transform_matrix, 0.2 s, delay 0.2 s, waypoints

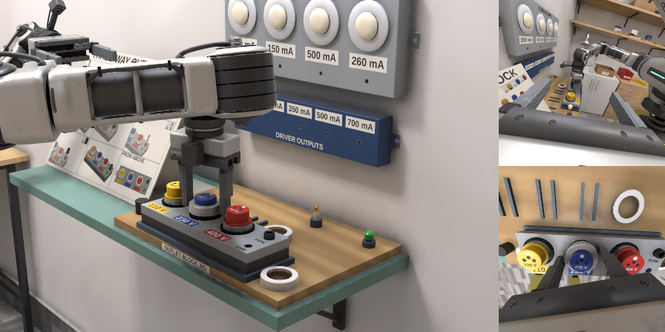R 425 -130 84, 0 0 -100, 32 -95 0, 67. L 386 207 293, 8 -99 -7, -100 -8 1, 110. Camera -225 -1053 506, 60 74 -30, 78 -63 0
right matrix: 0.946 0.325 -0.003 0.425 0.325 -0.946 -0.001 -0.130 -0.003 0.000 -1.000 0.084; gripper: 0.067
left matrix: 0.018 -0.997 0.077 0.386 -0.069 -0.078 -0.995 0.207 0.997 0.012 -0.070 0.293; gripper: 0.110

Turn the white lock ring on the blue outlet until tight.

right matrix: 0.325 0.946 0.000 0.425 0.946 -0.325 -0.003 -0.130 -0.003 0.001 -1.000 0.084
